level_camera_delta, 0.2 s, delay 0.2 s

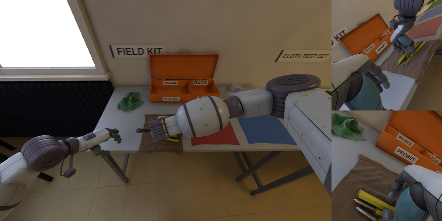R -23 610 420, 0 100 6, 15 -6 99, 7, tips 24 39 133, 26 78 136, 9 53 90. L -267 544 293, 14 97 19, -56 24 -79, 50, tips 21 -23 153, 30 -93 155, 6 -93 154. Base. Head 0 45. Camera 1447, 0 71 71, 100 0 0

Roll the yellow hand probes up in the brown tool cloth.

R500497500500500500501t500499500i500500500m500500502 L500500500500500500499t500500500i500500500m500500500 B500500500
